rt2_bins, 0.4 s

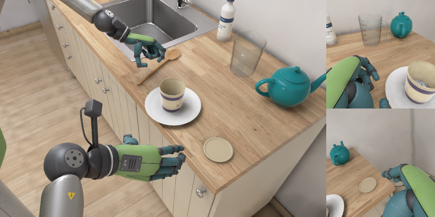R 496 29 1107, 26 72 -64, 94 -34 -1, 96, tips 15 -18 120, 21 108 123, 4 112 122, -13 113 118, -28 110 98. L 498 427 1019, 31 -53 -79, -91 -40 -9, 23, tips 16 -20 107, 17 -72 108, 6 -44 74, -10 -40 67, -21 -39 59. Camera 498 -331 1630, 3 67 -74, 100 -4 0

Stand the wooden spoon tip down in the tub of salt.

0 128 128 128 128 128 128 1 128 128 128 128 128 128 128 128 128 128 128 128 128 128 128 129 147 121 154 133 80 205 128 126 128 128 130 128 128 128 128 128 128 127 128 128 129
